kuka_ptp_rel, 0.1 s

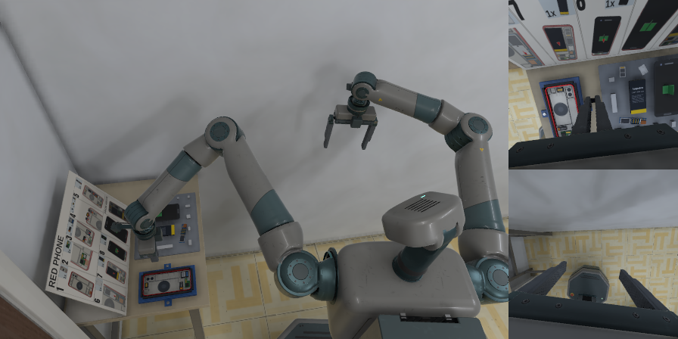R joints 107 10 -87 80 -75 98 -108, 618 23 289, 0 0 -100, 0 -100 0, 128. L joints 108 24 108 113 83 61 -31, 267 683 56, 1 0 -100, 98 19 1, 10. Torso joints 643. Base. Camera -321 378 1225, 65 -2 -76, 2 -100 4

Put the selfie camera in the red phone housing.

L: PTP_REL {A1 0.39, A2 2.22, A3 -1.06, A4 0.78, A5 0.41, A6 0.11, A7 -3.28}
L: GRIP(8.0)
